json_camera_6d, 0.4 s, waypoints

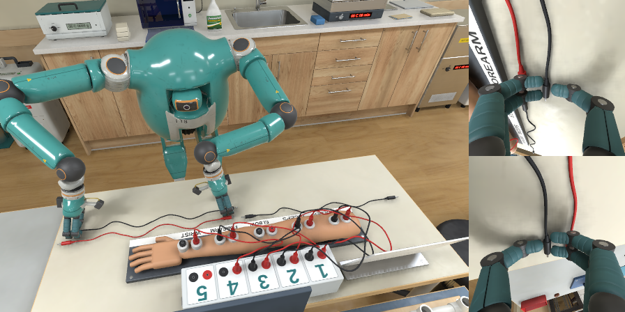R -505 244 902, -18 88 44, 18 47 -86, 10, tips 0 -14 129, 12 13 131, -12 13 131. L -22 182 961, 27 82 50, -16 -48 86, 11, tips 0 15 129, 12 -13 131, -12 -13 130. Base. Camera 780, -1 -74 -67
{"right": {"position": [-0.505, 0.244, 0.902], "rotation": [0.967, 0.072, 0.246, 0.184, 0.472, -0.862], "gripper": 0.010, "thumb": [0.000, -0.014, 0.129], "index": [0.012, 0.013, 0.131], "middle": [-0.012, 0.013, 0.131]}, "left": {"position": [-0.022, 0.182, 0.961], "rotation": [-0.950, 0.311, -0.001, -0.158, -0.479, 0.864], "gripper": 0.011, "thumb": [0.000, 0.015, 0.129], "index": [0.012, -0.013, 0.131], "middle": [-0.012, -0.013, 0.130]}, "base": [0.000, 0.000, 0.000]}

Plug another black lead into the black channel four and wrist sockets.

{"right": {"position": [-0.505, 0.247, 0.903], "rotation": [0.967, 0.073, 0.245, 0.184, 0.468, -0.864], "gripper": 0.004, "thumb": [0.000, -0.012, 0.130], "index": [0.012, 0.006, 0.131], "middle": [-0.012, 0.009, 0.130]}, "left": {"position": [-0.022, 0.184, 0.962], "rotation": [-0.950, 0.313, -0.001, -0.158, -0.476, 0.865], "gripper": 0.000, "thumb": [0.000, 0.012, 0.129], "index": [0.012, -0.006, 0.131], "middle": [-0.012, -0.007, 0.130]}, "base": [0.000, 0.000, 0.000]}
